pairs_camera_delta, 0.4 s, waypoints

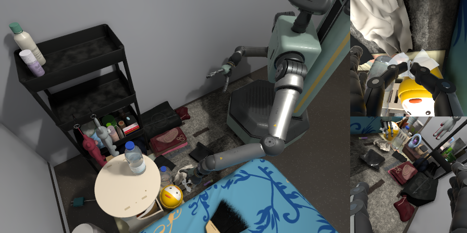R 286 -227 1403, -60 79 -16, -73 -61 -31, 126, tips 0 -75 145, 23 74 147, 0 74 147, -23 74 147. L 79 398 1244, -33 59 74, 29 81 -51, 0, tips 0 10 146, 23 -78 145, 0 -7 148, -23 -77 146. Camera 1352, -2 -61 -80

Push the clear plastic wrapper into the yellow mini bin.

R: position x=+0 y=+0 z=+0 | L: position x=+2 y=-29 z=-23 rotation rx=+6.1 ry=-8.7 rz=-13.2 thumb thumb_x=+0 thumb_y=-10 thumb_z=-4 index index_x=+0 index_y=-3 index_z=-2 middle middle_x=+0 middle_y=+13 middle_z=-6 ring ring_x=+0 ring_y=-5 ring_z=-3
